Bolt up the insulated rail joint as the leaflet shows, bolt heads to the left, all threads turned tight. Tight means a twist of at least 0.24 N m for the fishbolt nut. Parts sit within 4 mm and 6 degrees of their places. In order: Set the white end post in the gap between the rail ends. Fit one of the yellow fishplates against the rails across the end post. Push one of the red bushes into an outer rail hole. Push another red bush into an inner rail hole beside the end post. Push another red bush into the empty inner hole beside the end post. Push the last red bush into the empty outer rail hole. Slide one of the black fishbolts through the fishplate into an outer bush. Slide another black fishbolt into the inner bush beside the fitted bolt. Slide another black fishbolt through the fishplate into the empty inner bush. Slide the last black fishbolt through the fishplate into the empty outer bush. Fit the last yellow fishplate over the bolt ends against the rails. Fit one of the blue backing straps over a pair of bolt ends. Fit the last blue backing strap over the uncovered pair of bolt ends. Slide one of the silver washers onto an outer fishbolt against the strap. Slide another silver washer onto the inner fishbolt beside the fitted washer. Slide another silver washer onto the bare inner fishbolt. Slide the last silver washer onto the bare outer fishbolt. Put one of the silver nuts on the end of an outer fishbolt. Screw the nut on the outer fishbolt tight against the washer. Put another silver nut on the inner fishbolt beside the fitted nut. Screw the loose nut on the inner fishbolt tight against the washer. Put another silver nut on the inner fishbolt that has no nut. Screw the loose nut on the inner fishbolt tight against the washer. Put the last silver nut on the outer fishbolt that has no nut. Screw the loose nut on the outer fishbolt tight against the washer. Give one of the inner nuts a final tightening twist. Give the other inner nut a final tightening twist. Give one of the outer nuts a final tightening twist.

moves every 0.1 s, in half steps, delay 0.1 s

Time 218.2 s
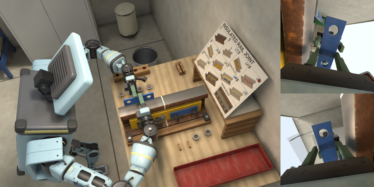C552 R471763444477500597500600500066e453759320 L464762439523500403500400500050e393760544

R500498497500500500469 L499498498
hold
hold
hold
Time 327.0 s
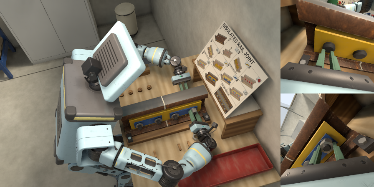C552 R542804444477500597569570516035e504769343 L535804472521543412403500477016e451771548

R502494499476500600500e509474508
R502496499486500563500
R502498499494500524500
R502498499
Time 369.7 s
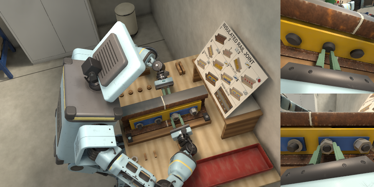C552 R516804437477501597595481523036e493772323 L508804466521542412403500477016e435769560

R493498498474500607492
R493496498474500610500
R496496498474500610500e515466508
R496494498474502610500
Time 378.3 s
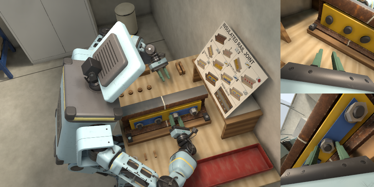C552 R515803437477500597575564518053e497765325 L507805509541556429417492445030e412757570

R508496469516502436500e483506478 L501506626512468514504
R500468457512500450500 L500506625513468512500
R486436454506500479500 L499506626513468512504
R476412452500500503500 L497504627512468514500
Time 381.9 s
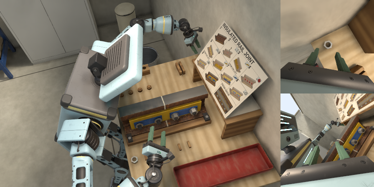C552 R493749388512500599577564491053e421741293 L566809571544587477454500411054e465750575

L531564481500502500500
L527552485
L521542487
L516534491
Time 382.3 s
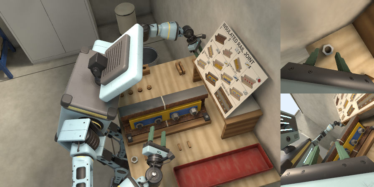C552 R493749388512500599576564491053e421741293 L573821567544587476452500412054e473756570

L510520496
hold
L500500500
L499500498500502500467
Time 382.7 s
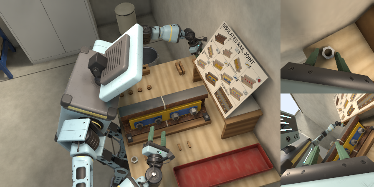C552 R493749388512500599577564491053e421741293 L574825566544586476452500412054e476758567

L500500500
L500500500500500500500
hold
hold
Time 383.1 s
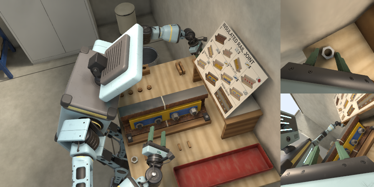C552 R493749388512500599577564491053e421741293 L574825566544586476452500412053e476758567

hold
hold
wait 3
R529514527497500481500 L500470500
R559526555495500461500 L502446499
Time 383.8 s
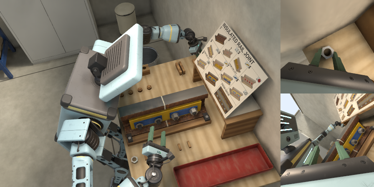C552 R493749388512500599577564491053e421741293 L574825566544586476452500412035e476758567

R569532567496500456500 L503460500
R571532566496500456500 L501488502
R568532565495500454500
R568532565495502454500e587524541 L500498500
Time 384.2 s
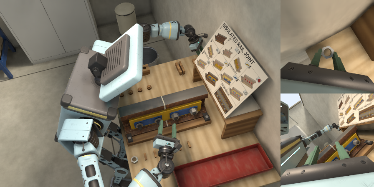C552 R507755401511500599592537490053e442743298 L574818566544587476452500412035e475755568

R568532565495502454500e583526547
R564528561496500459500e575530549
R540518537499500474500e542524530
R513504512499502490500
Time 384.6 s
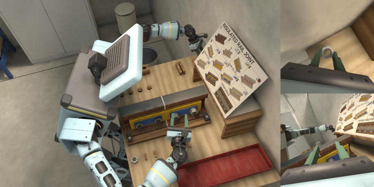C552 R522762415511500599599504489053e460749308 L574818566544587476452500412035e475755568

hold
hold
hold
hold
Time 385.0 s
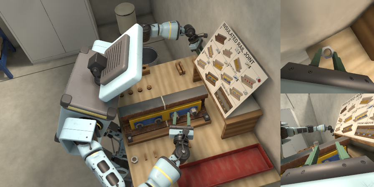C552 R523762416512500599599500488053e462750310 L574817566544587476452500412035e475755568

B497499503
B489495510
B477489520
B465483531
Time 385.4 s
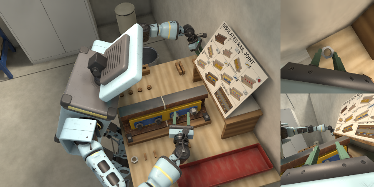C552 R523763417511500599599500489053e461749310 L572818568544587476453500412035e472755568

B456478539
B449475545
B445473549
B444472550
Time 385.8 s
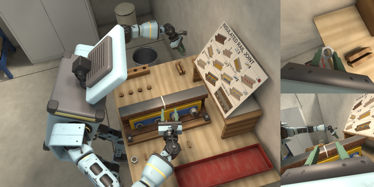C552 R505762423499500600600500501053e457749310 L537818578547587481463500407035e438755568

B446472548
B451475544
B458479539
B466483531
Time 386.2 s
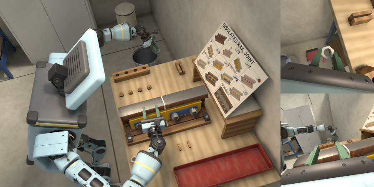C552 R481762428485500599599500515053e451749309 L490817586549586489477500403035e394755562

B477489521
B489495510
hold
hold
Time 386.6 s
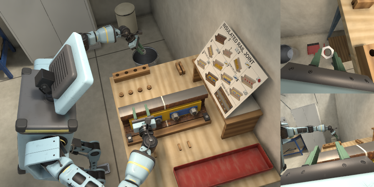C552 R470762429478500598598500522053e448749309 L468817588550586492484500401035e374755557

hold
hold
hold
hold
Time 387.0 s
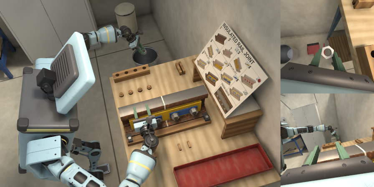C552 R471762430478500598598500522053e448749309 L470818588549587492484500401035e375755557

hold
L506484458497514484500
L509464413494530468500
L507456396493536461500
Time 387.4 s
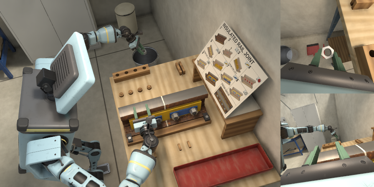C552 R471762430478500598598500522053e448749309 L470816585553584489480500402035e372755558

L508456394491536460500
L510458393490536461500
L510458393490536461500
L507456393491536460500
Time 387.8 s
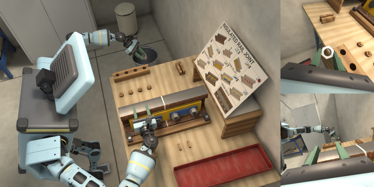C552 R471762430478500598598500522053e448749309 L471807562569565468455503411035e360755560

L504456395493536461500
L504458395491536463500
L503458394490536461500
L503458394490536461500e510524494
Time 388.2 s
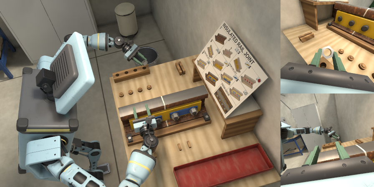C552 R471762430478500598598500522053e448749309 L472798539572542445435514425035e357759560

L501458395491536463500
L499458395493534461500
L497460396493534461500
L497460396491536463500
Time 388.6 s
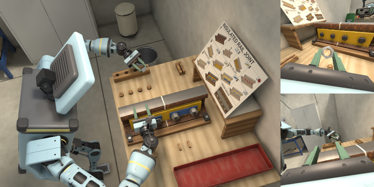C552 R471762430478500598598500522053e448750309 L472789516564517425424530442035e361765558

L497460396491536463500
L497460396491536463500
L497460399491534463500e560540466
L495460400490534461500e566536461
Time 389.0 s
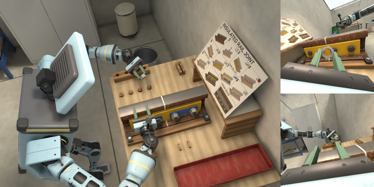C552 R471762430478500598598500522053e448749309 L471780493543496410422549461035e371776552

L492462400491534463500
L492462400491534463500
L492464400491536463500
L494464402491536463500
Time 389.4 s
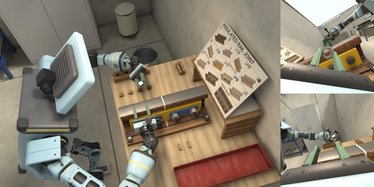C552 R471762430478500598598500522053e448749309 L470771471515481403431569476035e386783542

L494466402492532464500e583504430
L500472397492526470500e577498430
L505478400496520477500
L504490435498512489500
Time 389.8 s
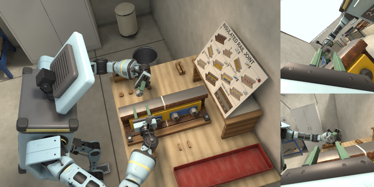C552 R471762430478500598598500522053e448749309 L469764449485475404447584486035e404785527

hold
hold
hold
L500498500500500500500
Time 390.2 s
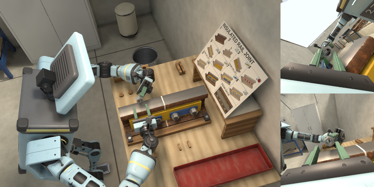C552 R471762430478500598598500522053e448749309 L469763441478475406451587488035e409785521

hold
hold
hold
hold
R501506523500498500500 L502498499
